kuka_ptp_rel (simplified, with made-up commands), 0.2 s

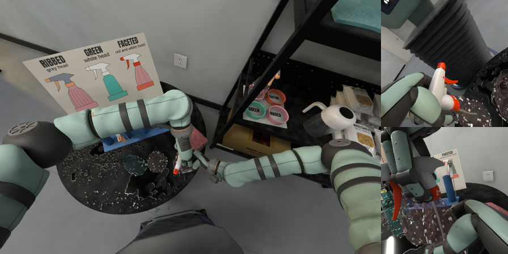R joints 64 62 -94 113 105 37 -1, 442 -60 68, -9 86 -50, 100 10 0, 62, tips 14 5 105, 17 78 105, 2 82 105. L joints 94 22 -71 82 136 -105 -57, 445 -58 148, -2 2 -100, 97 23 -1, 26, tips 14 -18 104, 17 -57 105, 3 -57 105. Torso joints 10. Base. Head -12 34. Camera 336 -19 634, 41 -16 -90, -17 -98 10

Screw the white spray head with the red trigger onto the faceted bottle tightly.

R: PTP_REL {A1 1.41, A2 0.65, A3 0.90, A4 -2.85, A5 -9.40, A6 -8.90, A7 13.32}
R: GRIP(48.5)
R: SET_thumb({thumb_x -1.1, thumb_y -21.6, thumb_z 4.4})
R: SET_index({index_x -0.6, index_y 13.5, index_z 0.1})
R: SET_middle({middle_x -0.2, middle_y 9.3, middle_z 0.1})
L: PTP_REL {A1 3.54, A2 -5.22, A3 -3.13, A4 -5.99, A5 6.64, A6 -12.18, A7 -9.00}
L: GRIP(11.7)
